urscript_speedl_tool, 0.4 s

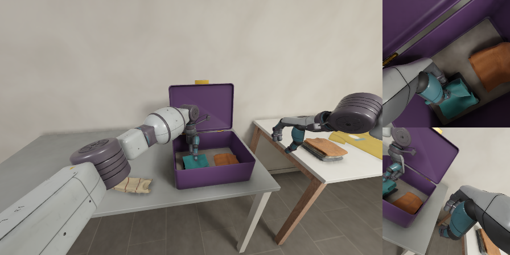R 388 352 474, -2 99 14, -14 -14 98, 50, tips 21 23 153, 30 93 154, 6 93 154. L 23 524 572, 11 66 -75, 9 -75 -65, 0, tips 22 -48 153, 29 -67 154, 6 -65 153. Base. Head -8 30. Camera 1381, 0 50 87, 100 0 0

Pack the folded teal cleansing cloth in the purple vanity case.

speedl(in_tool([0.000, 0.000, 0.000, 0.00, 0.00, 0.00]), a=5) # right
rq_move(148) # right
set_thumb([0.000, 0.000, 0.000]) # right
set_index([0.000, 0.000, 0.000]) # right
set_middle([0.000, 0.000, 0.000]) # right
speedl(in_tool([0.001, -0.011, -0.008, 0.00, 0.00, 0.00]), a=5) # left
rq_move(255) # left
set_thumb([-0.002, 0.016, 0.008]) # left
set_index([0.001, -0.014, 0.007]) # left
set_middle([-0.001, -0.008, 0.003]) # left
set_base([0.000, 0.000, 0.000])
set_head([0.00, 0.00])
